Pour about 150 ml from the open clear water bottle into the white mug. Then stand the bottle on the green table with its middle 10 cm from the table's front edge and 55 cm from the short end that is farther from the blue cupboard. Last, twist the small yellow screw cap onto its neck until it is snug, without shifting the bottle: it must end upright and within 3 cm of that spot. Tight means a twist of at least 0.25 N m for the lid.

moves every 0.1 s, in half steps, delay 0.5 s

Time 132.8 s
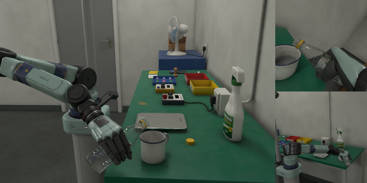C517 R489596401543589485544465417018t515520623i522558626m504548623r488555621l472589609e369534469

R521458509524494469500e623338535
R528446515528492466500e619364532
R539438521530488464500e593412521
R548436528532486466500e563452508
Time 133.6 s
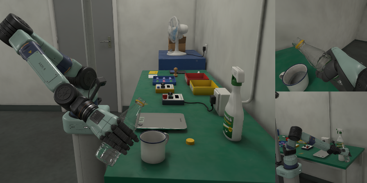C517 R496583404572568511538474411018t515520623i522558626m504548623r488555621l472589609e388505476

R585448568530488466500
R593458583528492468500e492534469
R596474597525498475500e485544463
R595486605520502479500e493546461
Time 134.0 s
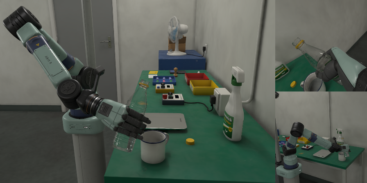C517 R506572411582549529542483411018t515520623i522558626m504548623r488555621l472589609e395502476

R594496611516506484500e520524467
R593502616514508486500e560490481
R591506618513510488500e597460498
R585508619513512488500e620444512
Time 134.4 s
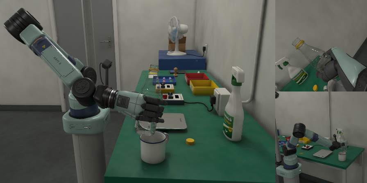C517 R519564421587530539544489411018t514520623i522558626m504548623r488555621l472589609e396504473

R575512622511518491500
R562514629509524491500
R545516638507532493500
R527518642505538495500
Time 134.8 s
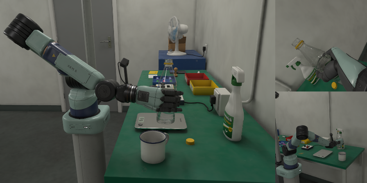C517 R535562439590517540541494409018t514520623i522558626m504548623r488555621l472589609e398509468

R510520646504544498500
R496522648502548500500
R484524649500550502500
R473526646500552502500
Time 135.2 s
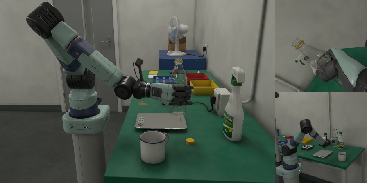C517 R548564460594509532532497405018t514520623i522558626m504548623r488555621l472589609e418499470

R459528642500552502500
R448528635500552502500t504516498
R438528618500546502500e666552574
R434526601500542500500e630510627
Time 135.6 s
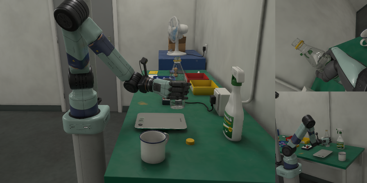C517 R550567483599506508509498400018t514520623i522558626m504548623r488555621l472589609e440494477

R428522587500538500500e592472674
R419520580500538498500e561454702
R409522578502540498500e540462699
R412534569502538498500e537488675
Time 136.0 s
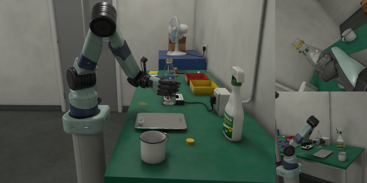C517 R543571504598508480480498402018t515520623i522558626m504548623r488555621l472589609e469500483

R424548558502532498500e542514644
R448560539502522498500e544530612
R470562522502514498500e539536586
R487552510e528528561
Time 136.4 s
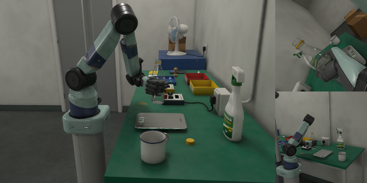C517 R531575518591508459460497409018t515520623i522558626m504548623r488555621l472589609e487499506

R496536502e515518540
R500520500e507508523
hold
hold
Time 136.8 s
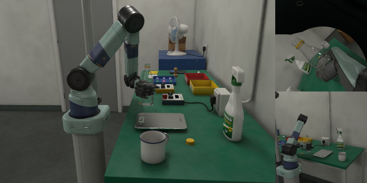C517 R518583526583507445445497416018t515520623i522558626m504548623r488555621l472589609e494499532

R500502500
hold
hold
Rt501508500i499492498
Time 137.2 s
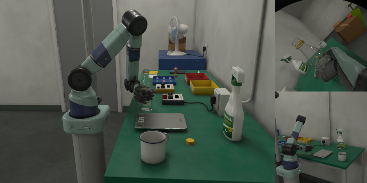C517 R517589527582507443443498418018t515520623i522558626m504548623r488555621l472589609e498503541

Rt499500500i500499500l500501500
Rt500498500i500502500m500502500r500502500l500502499
Rt500498499i500503499m500505500r500503500l500503499
Rt500493500i500514499m500519502r499515501l500507497
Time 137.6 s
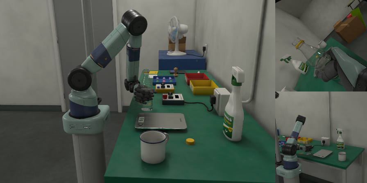C517 R517589527582507443443498418018t516520623i522558626m504548623r488555621l472589609e497503541

Rt500481501i500525498m500533502r500528501l500513494
Rt500472500i499539497m500536502r499535501l500511495
Rt500481500i499533498m500535501r500530501
Ri499518498m500521500r500520499l500504497
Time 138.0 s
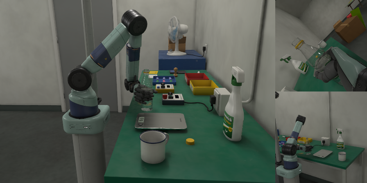C517 R517589527582507443443498418025t515516623i522562627m504549623r488556621l472590609e497503541

Rt500498500i500504500m500515499r501511499l500502499
Rr500508499
R500492500m500504499l501499501e489490505
R496468502t500499499l501500500e458460517
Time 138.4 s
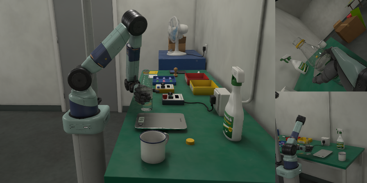C517 R517589527582507443443498418092t515490623i521602624m504592627r487593623l472603603e497503541

R493438505t500499500e415426530
R489404507e367396536
R487382510t500500501e332386530
R485368510e319396506
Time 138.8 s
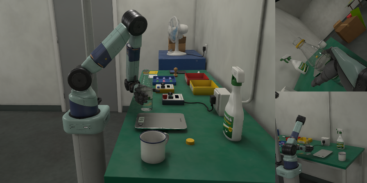C517 R517589527582507443443498418096t515488623i521606624m504606626r487606622l472605602e498503541

R488366503500500502500e320412478
R496368486499496508500
R508376463496492519500
R524394431494486531500
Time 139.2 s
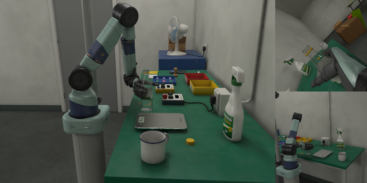C517 R516578528582507444444498418096t515487623i521606624m504606625r487607622l472605602e487494545

R537418405491480541500
R545444388488476550500
R548468381486474554500
R548494379487474558500
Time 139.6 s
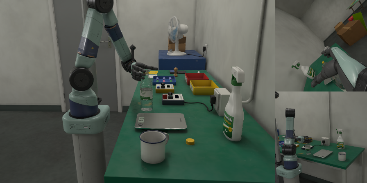C517 R515557527583509444444496417096t515488623i521606624m504606625r487607622l472605602e457478543

R546516380487474558500
R542536380487474558500
R540550382487474558500
R540558384489474558500
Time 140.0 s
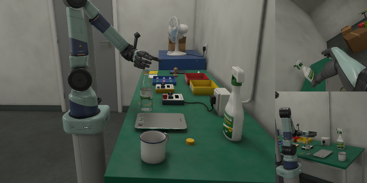C517 R522544510584529454459479412096t515488623i521606624m504606625r487607622l472605602e425473535

R540562384489474558500
R540564384489474558500
R540566382489474558500
R542566384489474558500
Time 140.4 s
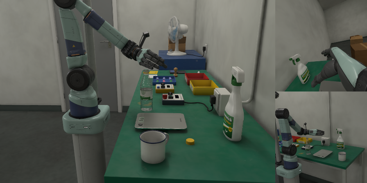C517 R528547494578549462478464409096t515488623i521606624m504606625r487607622l472605602e420473536

R543566386489474558500
R541564390489476556500e600514462
R538560399490478552500e598518462
R534552413491480543500e589520467
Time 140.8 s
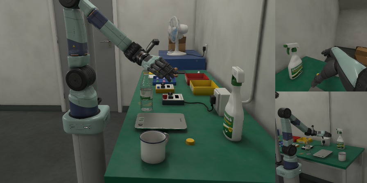C517 R534557476564570468505455411096t515488623i521606624m504606625r487607622l472605602e427473536

R526542432492484535500
R517526458
hold
hold
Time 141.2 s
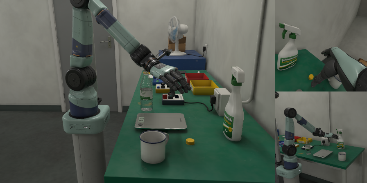C517 R541569456540587471535456417096t515488623i521606624m504606625r487607622l472605602e446475529

R500502498
hold
hold
R502502500500498502500
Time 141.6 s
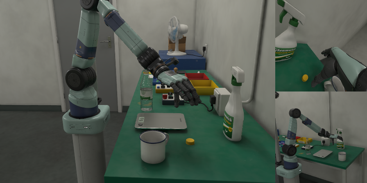C517 R544574447529591471547460421096t515488623i521606624m504606625r487607622l472605602e454477526

R510506499500492504500
R522510497503482510500
R534516498506468515500
R542522497509456523500
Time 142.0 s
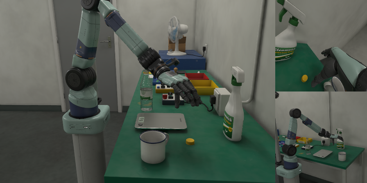C517 R544575447529591471547460421096t515488623i521606624m504606625r487607622l472605602e455477525

R544528497511444527500
R537532493512438531500e521518439
R525532491512432531500e518522431
R511528489512432531500e516524434
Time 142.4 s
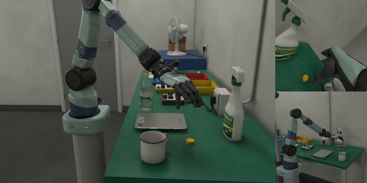C517 R546576446527592473553462424096t515488623i521606624m504606625r487607622l472605602e456477524

R494524487512434529500e510524432
R482520486511442525500e506522437
R476516485511450521500e501520445
R476510487508462515500e501516458
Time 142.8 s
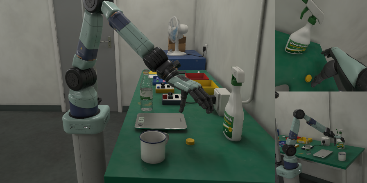C517 R552581446519597486578477442096t515488623i521606624m504606625r487607622l472605602e460480518

R483506490505476509500e501510472
hold
hold
hold
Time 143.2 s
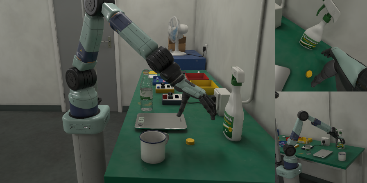C517 R550585444504600497597495476096t515488623i521606624m504606625r487607622l472605602e462484505

hold
hold
Rr500497500
Ri501500500m501500500r500475500l500490505
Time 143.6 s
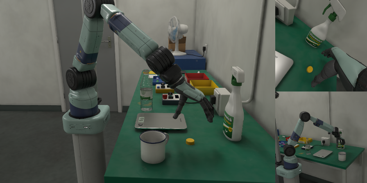C517 R548586443500600500599500487096t515488623i521606624m504606625r487607622l472605602e462486502

Ri502500500m502500500r501444483l504460505
Ri502500500r502442458l507438483
Rr503464447l506450459
Rl503477458
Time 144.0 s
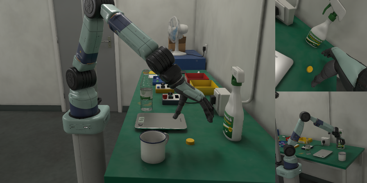C517 R548586443500600500599500487096t515488623i521606624m504606625r487607622l472605602e462486502

Rl500498475
Rr500500496l500501490
hold
hold
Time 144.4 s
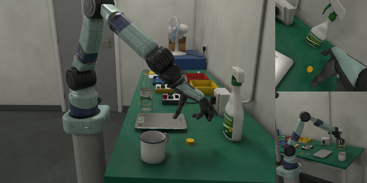C517 R548586443500600500599500487096t515488623i523604625m506606625r489544592l477549597e462486502

Rl500500499
hold
hold
hold
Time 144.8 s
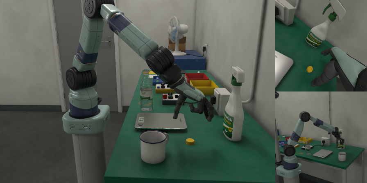C517 R548586443500600500599500487096t515488623i523604625m506606625r490540567l478539561e462486502

hold
hold
hold
hold
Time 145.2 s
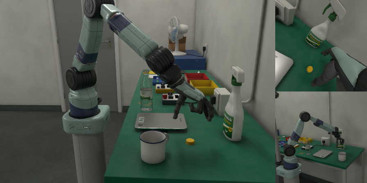C517 R548586443500600500599500487096t515488623i523604625m506606625r490540566l478539560e462486502

hold
hold
hold
hold
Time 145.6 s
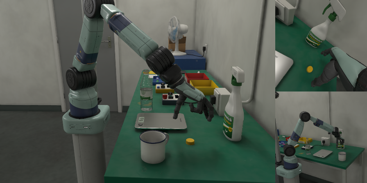C517 R548586443500600500599500487096t515488623i523604625m506606625r490540566l478539560e462486502

hold
hold
hold
hold
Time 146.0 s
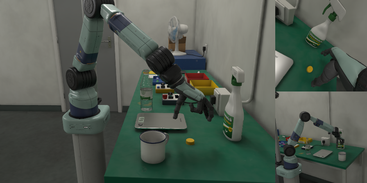C517 R548586443500600500599500487096t515488623i523604625m506606625r490540566l478539560e462486502

hold
hold
hold
hold
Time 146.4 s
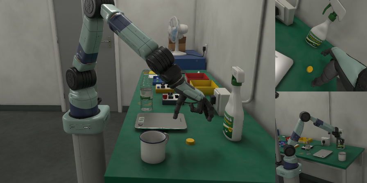C517 R548586443500600500599500487096t515488623i523604625m506606625r490540566l478539560e462486502

hold
hold
hold
R500518500t500511502i501494501m500494500
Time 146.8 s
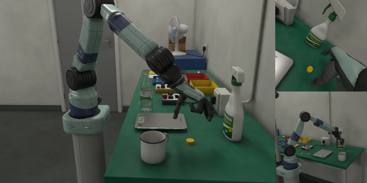C517 R548586443500600500599500487096t515488623i523604625m506606625r490540566l478539560e462486502

R498538500t500518502i501488501m500488500
R498564500t500517501m500488500
R498578502t500512500m501488500
R498584502t500512500i500494499m501488500
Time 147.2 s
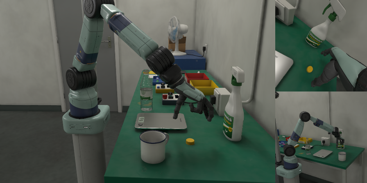C517 R548586443500600500599500487096t515488623i523604625m506606625r490540566l478539560e462486502

R498580500i500491499m500488500
R500568500i500491499m500489500
R500554500m500495500
R500538500i500495500m500497500
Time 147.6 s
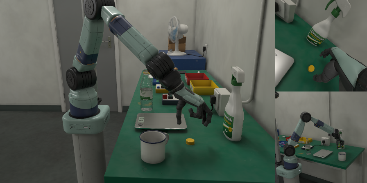C517 R548592443500600500599500487073t515505624i524592626m506594625r490540566l478539560e463487500

R500526500t500502500i500498501l501500499
Rt500508499i499496500m500496499r500500498l501500498
Rt500502500i500499500m500498500r500500499l501500500
Rt500498500i500499500m500501500r500500501
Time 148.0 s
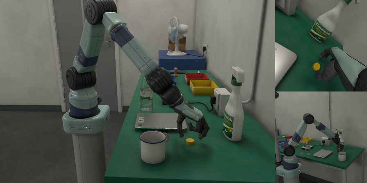C517 R548605443500600500599500487051t515515625i524582625m506579625r490540566l478539560e465491493

Rr500500501l500500501
Rm500501500
hold
Rt500512500i500488500m500488500
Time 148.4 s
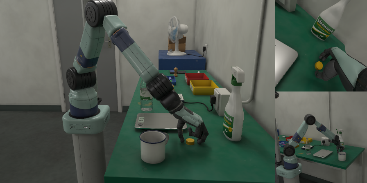C517 R548609443500600500599500487042t515520624i523578625m506576625r490540565l479539559e466493489

hold
Rt500512500i500487500m500488500
Rt500502499i500497499m500499499
Rt500507498i499497499m500498499r500500498l500500498
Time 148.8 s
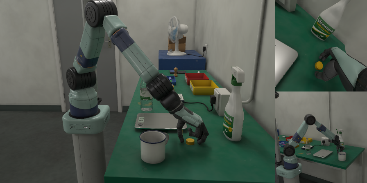C517 R548609443500600500599500487047t515516624i524578626m506578625r490540566l479539560e466493489

Rt501513496i499496498m500496498r500500497
Rt501511497r500500497l501500497
Rt501509498r500500497
Ri499494499r500500497l501501497
